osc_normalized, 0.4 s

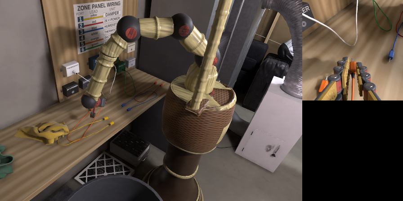R 548 233 931, 38 -71 -60, -88 -47 0, 13. Base. Camera -228 1006 1738, 39 -72 -58, -83 -55 12

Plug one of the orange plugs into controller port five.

[-0.031, -0.520, 0.206, 0.004, -0.005, 0.354, 1.00, 0.000, 0.000, 0.000]
